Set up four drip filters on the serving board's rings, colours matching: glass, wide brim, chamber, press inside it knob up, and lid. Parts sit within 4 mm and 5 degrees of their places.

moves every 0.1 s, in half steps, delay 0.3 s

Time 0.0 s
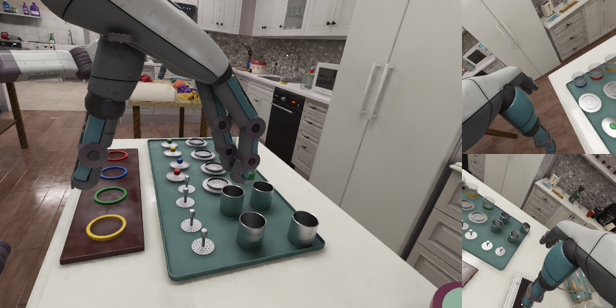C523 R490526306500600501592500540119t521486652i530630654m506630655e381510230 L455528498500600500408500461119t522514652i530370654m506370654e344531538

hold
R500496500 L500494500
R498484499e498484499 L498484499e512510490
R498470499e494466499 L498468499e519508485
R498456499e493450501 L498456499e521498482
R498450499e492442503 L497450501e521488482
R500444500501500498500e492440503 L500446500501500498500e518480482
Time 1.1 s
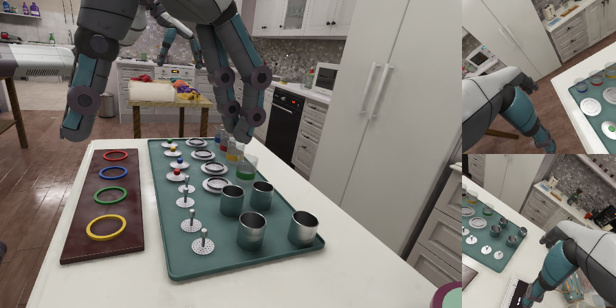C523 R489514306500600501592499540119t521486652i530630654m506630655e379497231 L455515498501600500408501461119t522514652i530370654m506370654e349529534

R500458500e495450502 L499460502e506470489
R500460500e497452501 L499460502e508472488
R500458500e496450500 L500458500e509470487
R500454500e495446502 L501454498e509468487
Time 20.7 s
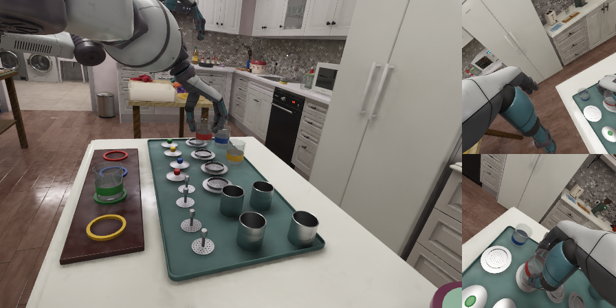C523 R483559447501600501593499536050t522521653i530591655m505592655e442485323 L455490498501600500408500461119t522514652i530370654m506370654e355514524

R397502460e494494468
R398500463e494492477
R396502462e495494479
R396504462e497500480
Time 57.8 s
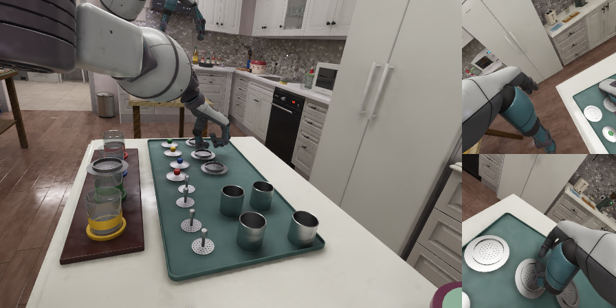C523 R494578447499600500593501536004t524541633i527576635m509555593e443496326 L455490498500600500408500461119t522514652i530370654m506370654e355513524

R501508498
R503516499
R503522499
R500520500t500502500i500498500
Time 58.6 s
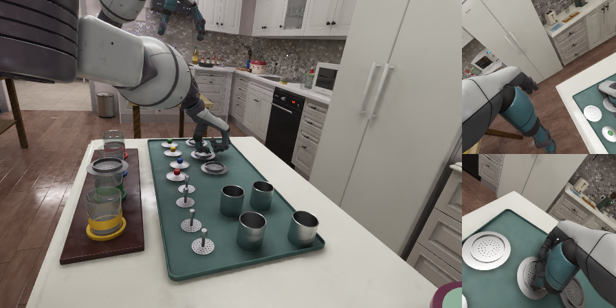C523 R494583446500600500593500536003t524541633i527575635m509555593e443499327 L455490498500600500408500461119t522514652i530370654m506370654e355514524

Rt500503500i500495500
Rt500503500i500495500
Rt500504500i500497500
Rt500501499i500498499
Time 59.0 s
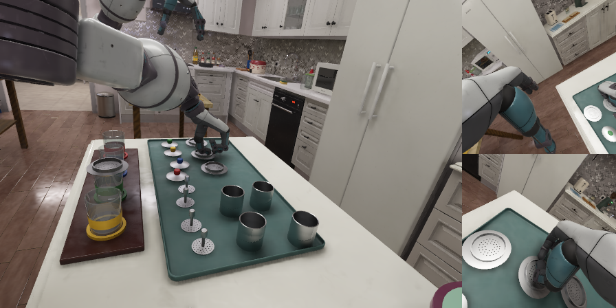C523 R494583446500600500593500536000t524547633i527569635m509555593e443500327 L455490498501600500408500461119t522514652i530370654m506370654e355514524

Rt501504497i501496497m500500496
Rt502506495i502493495
Rm500500496
Rt501508496i501493496m500500496
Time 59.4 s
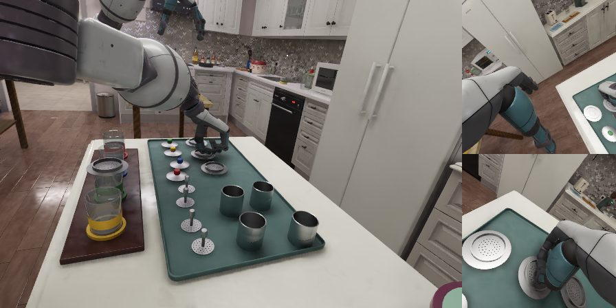C523 R494583446500600500593500536000t524549634i528567636m509555593e443500327 L455490498500600500408500461119t522514652i530370654m506370654e355514524

R499494502m500500496
R499482502m500500496
R492462498m500500496e499476493
R476440490e498462481
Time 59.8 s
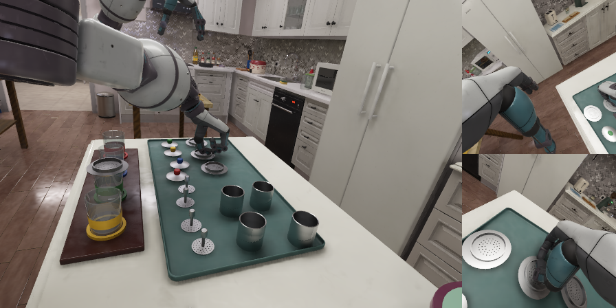C523 R494583446500600500593500536000t524549633i528566635m509555587e443500327 L455490498500600500408500461119t522514652i530370654m506370654e355514524

R455428483m500500496e497456471
R431432478e494460459
R417440473e493460458
R410450469m500501498
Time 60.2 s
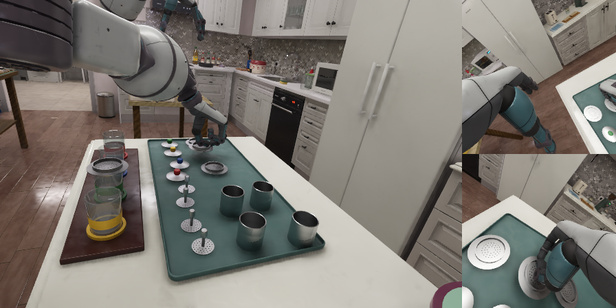C523 R491575445500600501593500536000t524549633i528566635m509555582e443496325 L455490498500600500408500461119t522514652i530370654m506370654e355514524

R408456468
R404462468e492474464
R402464467e492474469
R402468467e491474473
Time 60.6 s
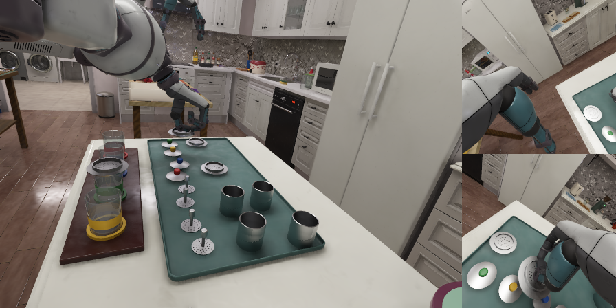C523 R474563440501600501593499536000t524549633i528566635m509555579e442488316 L455490498501600500408500461119t522514652i530370654m506370654e355514524

R399472468e492480480
R399474468e492476485
R400484466
R406490469
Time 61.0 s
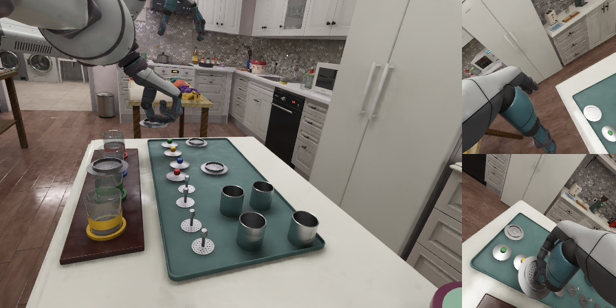C523 R454556433501600501593499536000t524549633i528566635m509556579e440483309 L455490498500600500408500461119t522514652i530370654m506370654e355514524

R425500475e499494497
R452512484
R477516493
R492510498
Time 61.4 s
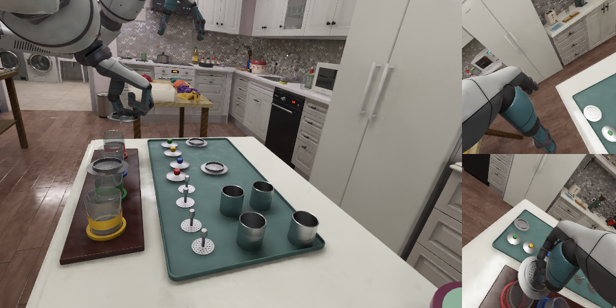C523 R434552426501600501593499536000t524549633i528566635m509556579e439480305 L455490498500600500408500461119t522514652i530370654m506370654e355514524

hold
hold
hold
R500506500501500498500
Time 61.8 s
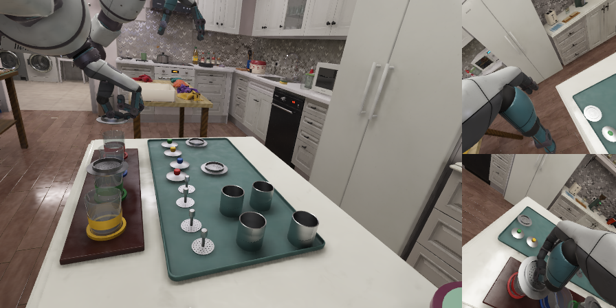C523 R430555425500600500593500536000t524549633i528566635m509556579e439481306 L455490498500600500408500461119t522514652i530370654m506370654e355514524

R501516498
R499526497
R501530498
R500530500
R500526500e502510505
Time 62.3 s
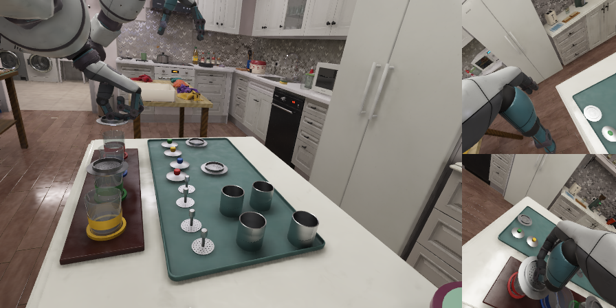C523 R430556425501600500593499536000t524549633i528566635m509556579e439482306 L455490498501600500408500461119t522514652i530370654m506370654e355514524

R498522499
R500514500501500498500
R500510500
hold
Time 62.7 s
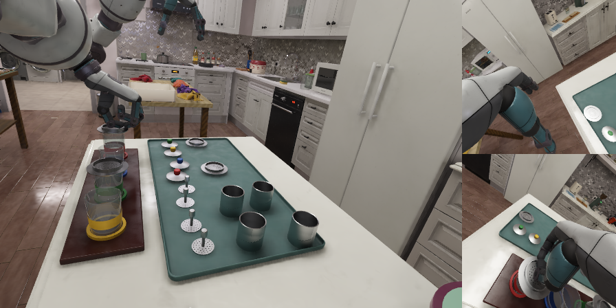C523 R430562424501600500593499536000t524549633i528566635m509556579e439485306 L455490498500600500408500461119t522514652i530370654m506370654e355514524

hold
hold
R499502502t501504498i501496498
R501504503t500501500i500499500
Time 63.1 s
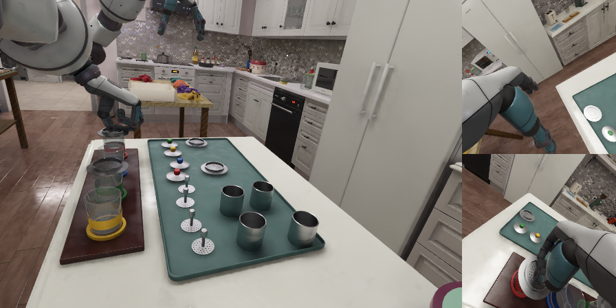C523 R430564424502600501593498536000t524549633i528566635m509556579e440486307 L455490498500600500408500461119t522514652i530370654m506370654e355514524

Rt500499500i500501500
hold
R500500500t500498500i500502500
R500498500t500498500i500502500
R500492500t500494500i499506500m500500501
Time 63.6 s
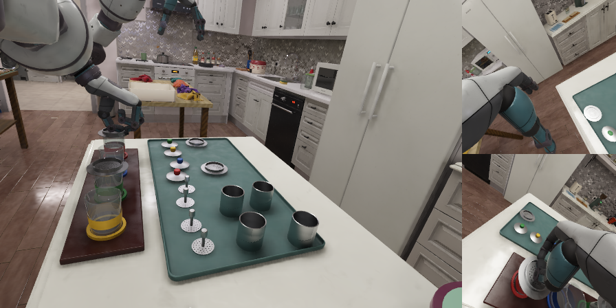C523 R430564425502600501593498536000t524548633i528567635m509556579e440487307 L455490498501600500408500461119t522514652i530370654m506370654e355514524

R502486501i499507500m500499506
R510478507m500498509
R522474518t500500501i499502500m500498509
R546484542t500499500i499502500m500500507e505486525
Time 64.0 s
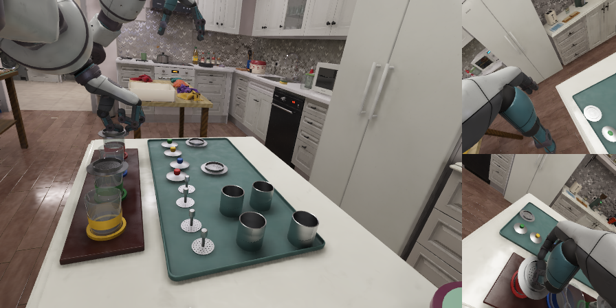C523 R430563425502600501593498536000t524544633i527571635m509556579e440486307 L455490498500600500408500461119t522514652i530370654m506370654e355514524

R570500561i500501500m500501505e508496545
R584514573499500502500m500501504e511508553
R587520576e511512557
R587522575e509516565
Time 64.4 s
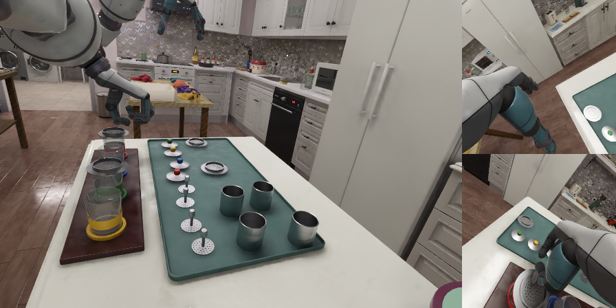C523 R436560430501600501593498536002t524542633i527575635m509554590e440484309 L455490498501600500408501461119t522514652i530370654m506370654e355514524

R586526574e508520567
R586528574e506520566
R586530574e504522570
R586532574501500498500e503528569
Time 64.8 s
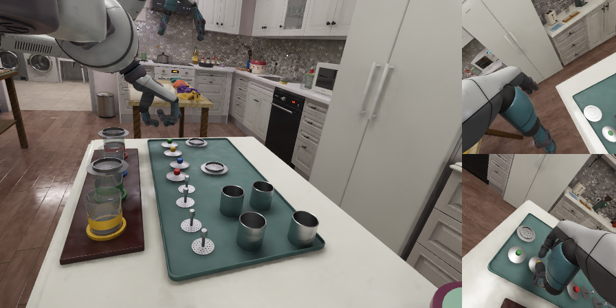C523 R454563446500600500593500535003t524541633i527576635m509555593e442486321 L455490498500600500408500461119t522514652i530370654m506370654e355514524

R584536573e501534572
R580538568e498534573
R572540562e495532570
R550536542
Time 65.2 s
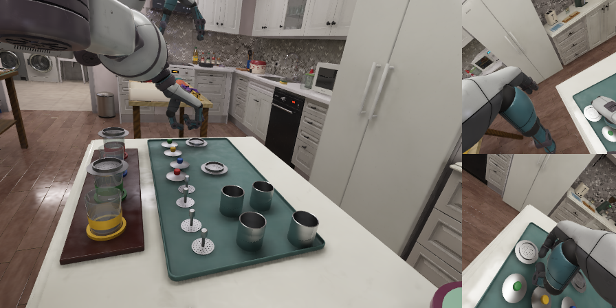C523 R471569461499600499593501536003t524541633i527576635m509555593e443490336 L455490498500600500408500461119t522514652i530370654m506370654e355514524

R527532523
R512520508
hold
hold
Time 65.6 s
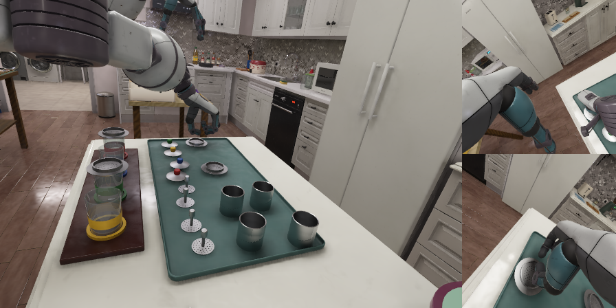C523 R484577472499600500593501536003t524541633i527576635m509555593e442496350 L455490498500600500408500461119t522514652i530370654m506370654e355514524

R498502499
hold
hold
R500508500
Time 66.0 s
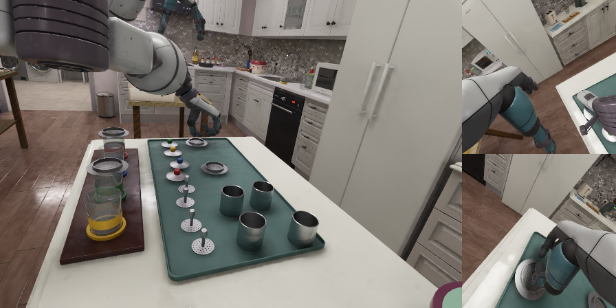C523 R485578473500600500593500536003t524541633i527576635m509555593e442498351 L455490498501600500408500461119t522514652i530370654m506370654e355514524

R500516500
R500522500
R502522501t500502500i500499500
R500516500t500505500i500496500
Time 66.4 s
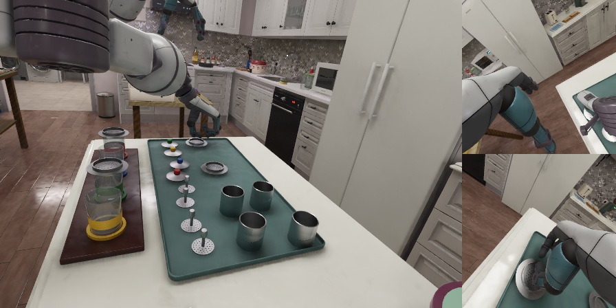C523 R484579473500600500593500536003t524541633i527576635m509555593e442499351 L455490498501600500408500461119t522514652i530370654m506370654e355514524

R500508500
R500502500t500504500i500496500
Rt500503500i500496500
Ri500496500
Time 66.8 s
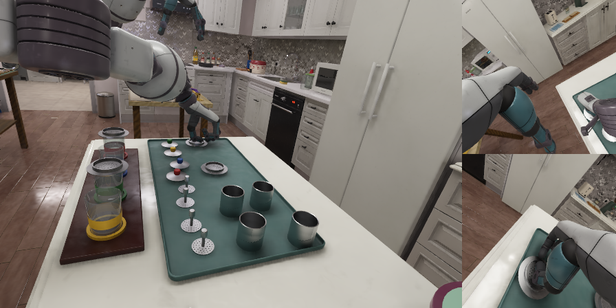C523 R485583473500600500593500536000t524544633i527574635m509555593e442501351 L455490498500600500408500461119t522514652i530370654m506370654e355514524

Rt500503500i500496500
Rt500503500i500496500
Rt500504500i500499500
Rt500500499i500499499
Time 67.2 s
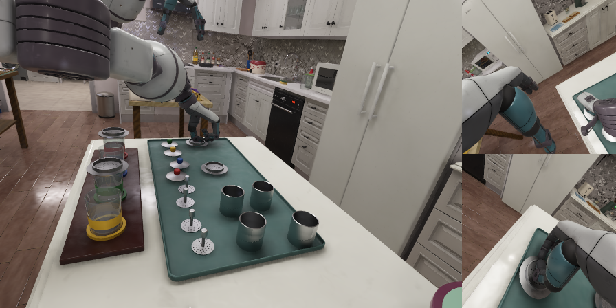C523 R485583473500600500593499536000t524548633i527569635m509555593e442501351 L455490498501600500408500461119t522514652i530370654m506370654e355514524

Rt501503498i501496498m500500497
R500500500t501505496i501493496m500499496
R500490500t501506497
R497478496t501507497i501493497m500500496e501480498
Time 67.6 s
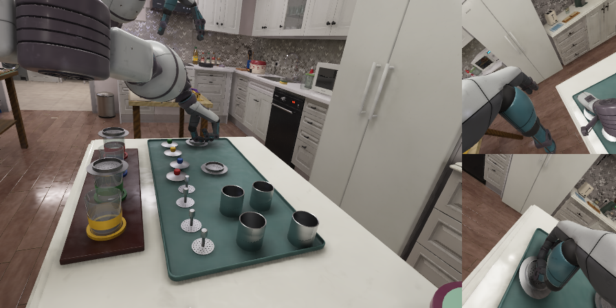C523 R485583473500600500593499536000t524549633i527568635m509555593e442501351 L455490498500600500408500461119t522514652i530370654m506370654e355514524

R486456479m500500496
R473442457m500500496
R459440431t501508496m500500496
R451446416499500502500e503458411
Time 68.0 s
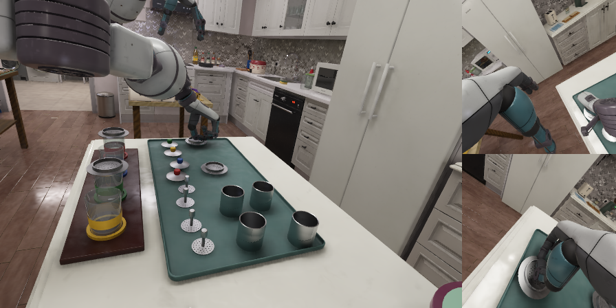C523 R484581472500600500593499536000t524549633i528566635m509554588e442500351 L455490498500600500408500461119t522514652i530370654m506370654e355514524

R446454409i501493496m500500496e500462405
R445458411e496466408
R443464410m500500497e492474406
R444464408e488472410
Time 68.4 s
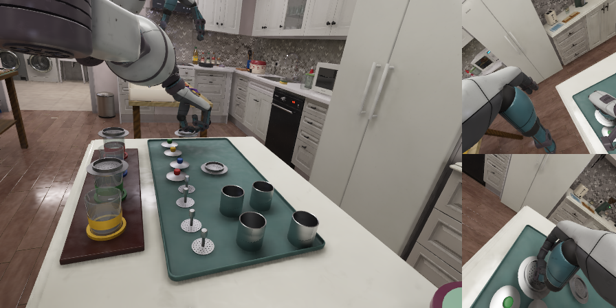C523 R476569458501600501593499535000t524549633i528566635m509554583e443492337 L455490498501600500408500461119t522514652i530370654m506370654e355514524

R443466405m500501498
R441468404
R441470404e476482407
R443472405e473482409
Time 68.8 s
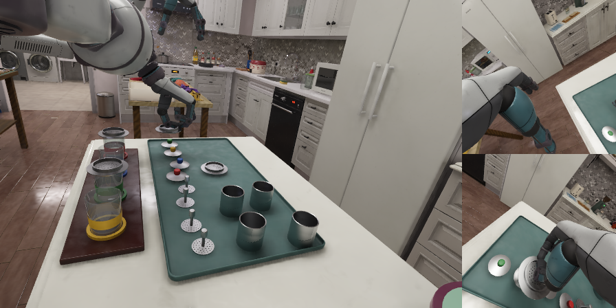C523 R464561440501600501593499536000t524549633i528566635m509554580e442486318 L455490498501600500408500461119t522514652i530370654m506370654e355514524

R442474407e469486407
R441480406e466496408
R444480408e463496411
R448490414e460498416
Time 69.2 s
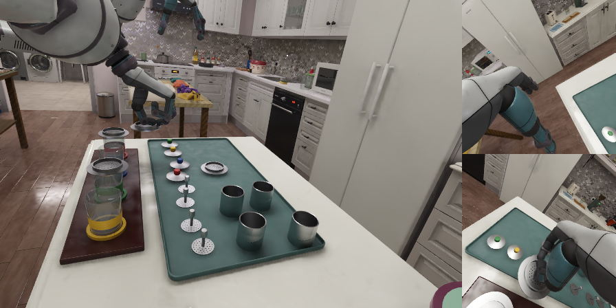C523 R452555420501600501593499536000t524549633i528566635m509555579e437483298 L455490498501600500408500461119t522514652i530370654m506370654e355513524

R462502438
R478512464
R491514486
hold
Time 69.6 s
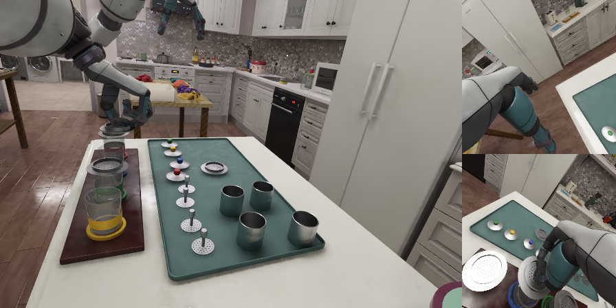C523 R441552402501600501593499536000t524549633i528566635m509555579e429482279 L455490498501600500408500461119t522514652i530370654m506370654e355513524

hold
hold
R498506499
R499516497
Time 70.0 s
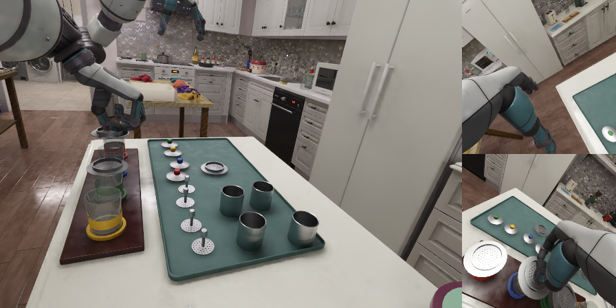C523 R439554399500600500593500536000t524549633i528566635m509555579e427484275 L455490498500600500408500461119t522514652i530370654m506370654e355514524

R500526500
R500530500
R500530500
R498528499
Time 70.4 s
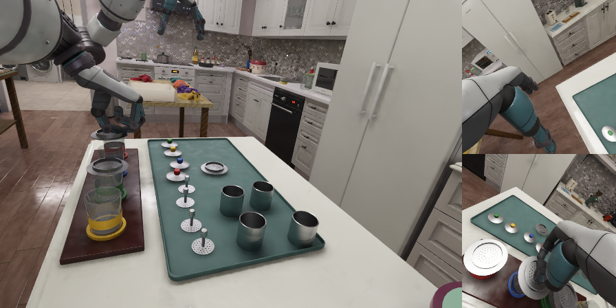C523 R439556399500600500593500536000t524549633i528566635m509555579e427485275 L455490498501600500408500461119t522514652i530370654m506370654e355513524

R500520500
R500516500
R500508500
R500504500
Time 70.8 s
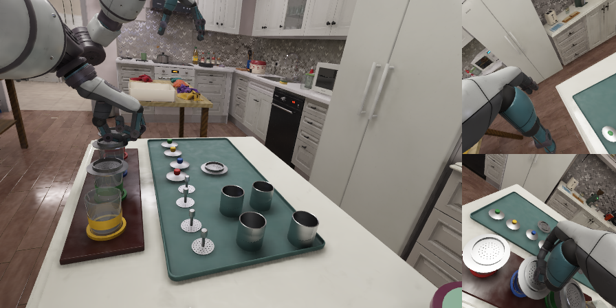C523 R439562399500600500593500536000t524549633i528566635m509555579e428488276 L455490498500600500408500461119t522514652i530370654m506370654e355514524

Re500494500
hold
R500500500
hold
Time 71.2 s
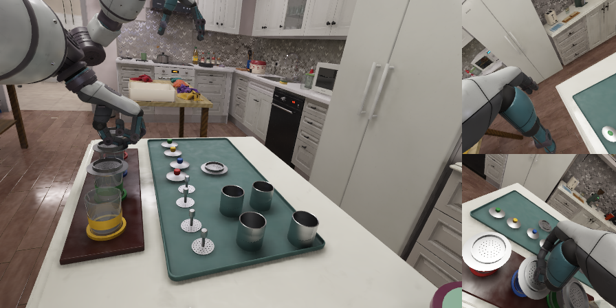C523 R439564399500600500593500536000t524549633i528566635m509555579e428489276 L455490498500600500408500461119t522514652i530370654m506370654e355513524

Rt501506497i501495497
R500502500t500502499i500498499
R502504501t500499500i500501500
hold
Rt500499500i500501500
R500498500t500498500i500501500
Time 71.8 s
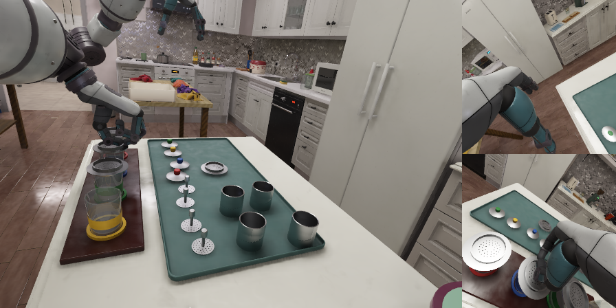C523 R439564399500600500593500536000t524549633i528566635m509555579e428488276 L455490498500600500408500461119t522514652i530370654m506370654e355514524

R500496500t500496500i499504500
R500492500t500492500i499508500m500499504
R502486501t500495500m500499508
R510478503i499504500m500498509
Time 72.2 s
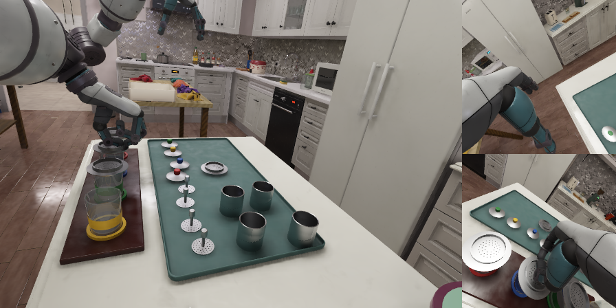C523 R439564399500600500593500536000t524548633i528568635m509555579e428489276 L455490498500600500408500461119t522514652i530370654m506370654e355514524

R525474508i500501500m500500508
R555486520t501499500i500501500m499501506e507488517
R585502531m499501504e514492530
R602514537m500501503e518504534
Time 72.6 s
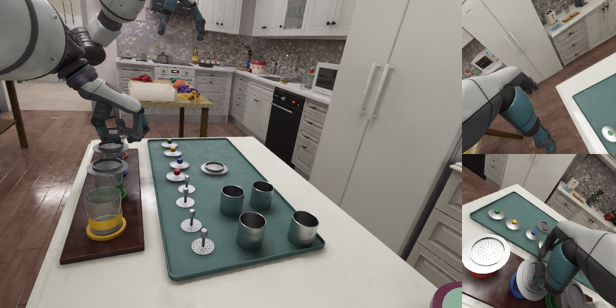C523 R440561399500600500593500536003t524541633i527575635m509554586e428488276 L455490498500600500408500461119t522514652i530370654m506370654e355514524

R604520538e519508537
R604522538m500500501e521510542
R604522538e521508547
R601532535e522518550
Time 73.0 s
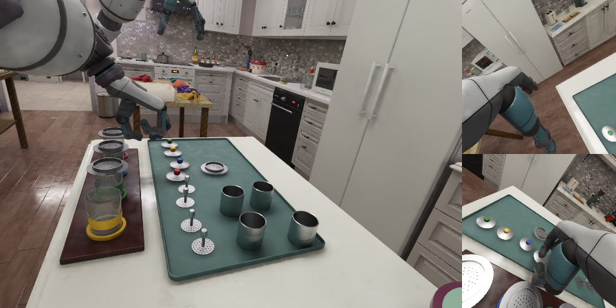C523 R455561405500600500593501536004t524541633i527576635m508554592e431486281 L455490498501600500408501461119t522514652i530370654m506370654e355514524

R605528536e520516549
R602536537e521518556
R601538536e520518558
R595538534
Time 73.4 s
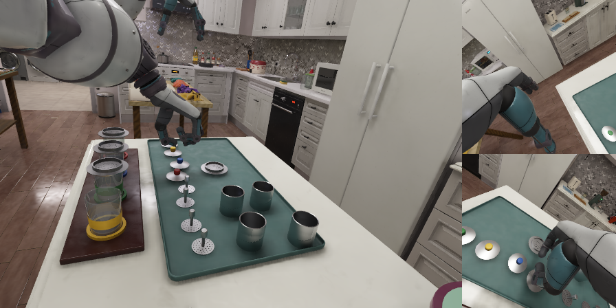C523 R476565413499600500593501536004t525540633i527576635m508554593e435488291 L455490498501600500408501461119t522514652i530370654m506370654e355513524

R584542530
R561536522
R532532512
R512520504
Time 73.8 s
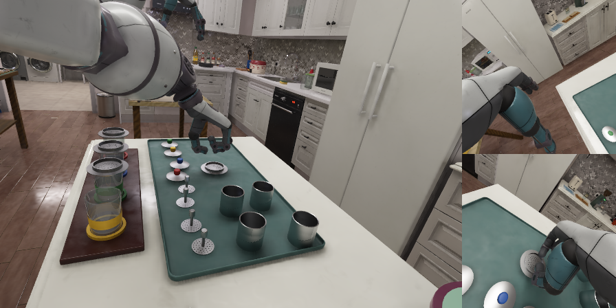C523 R497573420499600500593501536004t525540633i527576635m508554593e439492303 L455490498500600500408500461119t522514652i530370654m506370654e355514524

hold
hold
hold
R500510500
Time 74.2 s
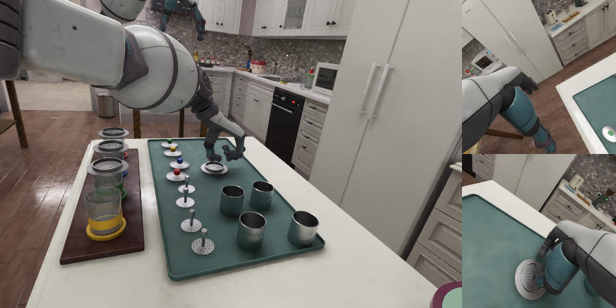C523 R505579423499600500593501536004t525540633i527576635m508554593e441496308 L455490498500600500408500461119t522514652i530370654m506370654e355514524

R500518500e501502503
R500522500
R500518500t500502500i500499500
R500514500t499505500i500495500
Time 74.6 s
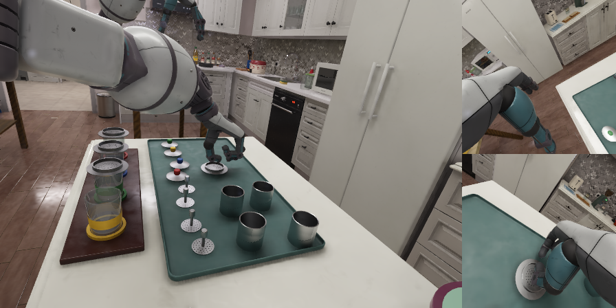C523 R505579423500600500593500535004t525540633i527576635m508554593e441497308 L455490498501600500408500461119t522514652i530370654m506370654e355514524

R500508500
Rt500504500i501495500
Rt500503500i500495500
Rt500503500i500495500
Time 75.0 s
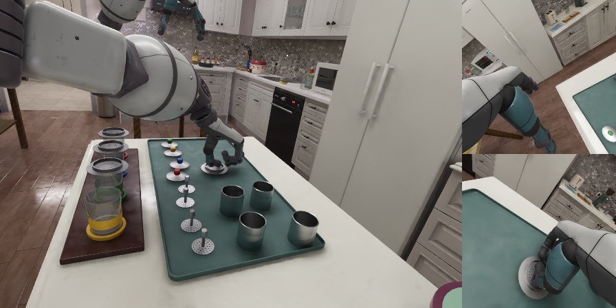C523 R505583424500600500593500535002t524542633i527575635m508554593e441498309 L455490498500600500408500461119t522514652i530370654m506370654e355514524

Rt500503500i500495500
Rt500503500
Rt500504500i500500501
Rt501501499i501498499m500500499
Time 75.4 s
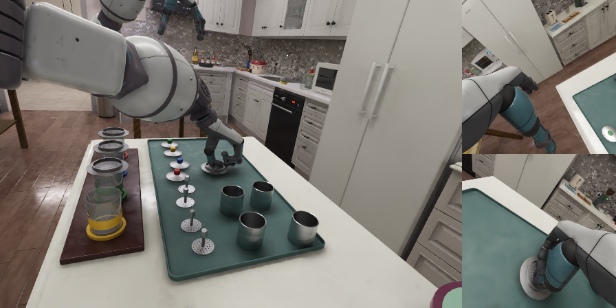C523 R505583424500600500593500535000t524547633i527568635m508554593e441498309 L455490498501600500408500461119t522514652i530370654m506370654e355514524

Rt501504497i501495496m500500496
R501500498t501506496i501492495
R501486498i501493496m500500496
R497466496i501492496m500500496
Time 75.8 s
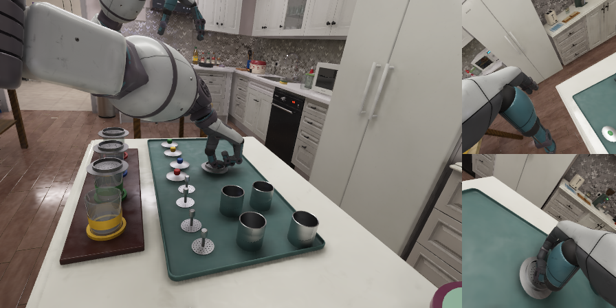C523 R505583424500600500594500535000t524549633i528567636m508554593e441498309 L455490498500600500408500461119t522514652i530370654m506370654e355514524

R483442476t501506497i501493497m500500496e491466466
R469430450t501503498i501496498m500500496
R456432428m500500496
R447446416t501504498m500500496
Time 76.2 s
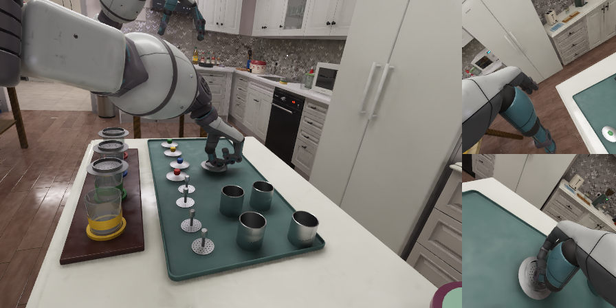C523 R505580423500600500594500535000t524549633i528566635m508554588e441497308 L455490498500600500408500461119t522514652i530370654m506370654e355514524

R446454409t501505498i501495497m500500496e461474401
R446458409t501506498i501494497
R442464407t501506497i501494496m500501498
R441466406t501507497i501493496m500501498
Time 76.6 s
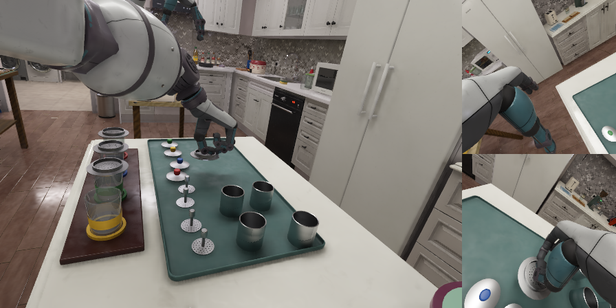C523 R497567410501600501593499535000t524548633i528566635m509555582e436491292 L455490498501600500408500461119t522514652i530370654m506370654e355514524

R441470404e441494404
R441474402t501508496e435496408
R441476402i501492495e429504407
R441476404e425512409
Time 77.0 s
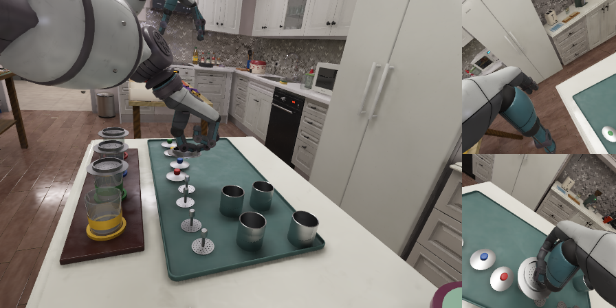C523 R486559392501600501593499536000t524549633i528566635m509555579e426488272 L455490498501600500408500461119t522514652i530370654m506370654e355514524

R440482403e418518410
R441486402e413522412
R443488405e410524417
R446496413e412526430
